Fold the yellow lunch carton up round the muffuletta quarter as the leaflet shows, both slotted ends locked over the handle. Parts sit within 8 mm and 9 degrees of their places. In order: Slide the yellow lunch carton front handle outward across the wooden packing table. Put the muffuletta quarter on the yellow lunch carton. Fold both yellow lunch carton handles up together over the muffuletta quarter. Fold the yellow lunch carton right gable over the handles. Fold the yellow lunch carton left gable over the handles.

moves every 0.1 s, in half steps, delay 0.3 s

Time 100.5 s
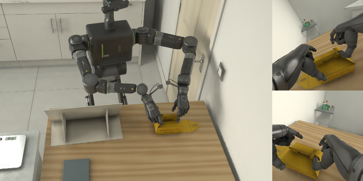C544 R551845546551586500513493401031t516515607i516578607m506544574r491540566l479539560e445808582 L573843555477595477485520597071t515512623i515395623m507457575r490460566l479461559e599791665

L561502505519500490500t501487485i501511484e492490480
L560510507517500489500t502488491i500504500m500500499
R496498503 L555524507513500489500t500486497i501512497m500500497r500500498l500500498
L551532507507500490500t500499495i500501495m499500500r500500501l500500501
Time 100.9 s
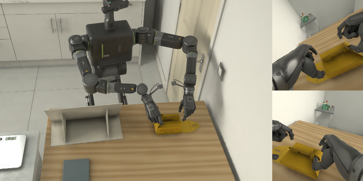C544 R552845546551586500513493401031t516515607i516578607m506544574r491540566l479539560e445808582 L584843556482598489486508599044t515495622i515415619m507457575r490460566l479461559e598788663

L547542509503500490500t500495496i501505497m499500500r500500499l500500499
L545544508501500489500t499506496i499494498m500500501r500500501l500500501
L544544507501500489500t499501501i500501499
L542544506501500489500t500493499i501509495m500500497r500500498l500500498
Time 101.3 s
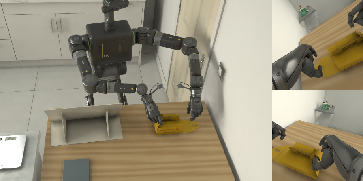C544 R551845547551586500513493401031t516515607i516578607m506544574r491540566l479539560e444808582 L596848557489599498486500599023t516480612i516427611m506456573r490460565l479461559e597789660

L541546508500498491500t500500499i500499500m500500501r500500501l501500500
L539544507500500491500t501504498i500494499r500500501
L528532506501500494500m500500502
L517518502500500496500l500500501
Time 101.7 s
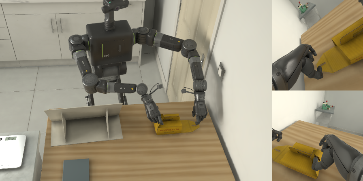C544 R551845547551586500513493401031t516515607i516578607m506544574r491540566l479539560e444808582 L605856559494600499487500599027t515483609i516425609m506457574r490460566l478461559e596793659

L506506501
L501500503
hold
hold
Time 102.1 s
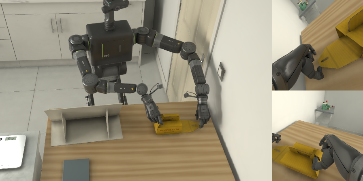C544 R551845546551586500513493401031t516515607i516578607m506544574r491540566l479539560e444808582 L612865559499600500486500599030t516484607i516421607m506457574r490460566l479461559e596797658

hold
L499514502501500498500
L501532503e495510488
L499534502
L497518501
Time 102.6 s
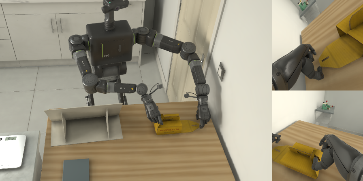C544 R551845546551586500513493401031t516515607i516578607m506544574r491540566l479539560e444808582 L613865560500600500486500599031t516485607i516421607m506457574r490460566l479461560e596797658

L494506499
L492502502
L486502501
L484502501
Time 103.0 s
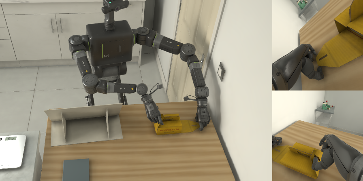C544 R551845546551586500513493401031t516515607i516578607m506544574r491540566l479539560e444809582 L613871560500600500486500599031t516485607i516421607m506457574r490460566l479461560e595799656

L487502500t501500500
hold
hold
Li499500500
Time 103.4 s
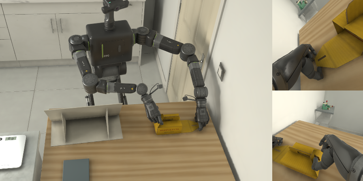C544 R551845547551586500513493401031t516515607i516578607m506544574r491540566l479539560e444809582 L612871559500600500486500599030t515484607i516421607m506457574r490460566l479461560e595799656

Lt502501500
Lt502496499i500505500
Lt501498500i500503500m500500499r500500499l500500499
L496500503t501496499i501504499m500500497r500500497l500500498
Ll500500497
Lt501496499i501504499m500500497r500500497
Li500504500m500500497l501499498
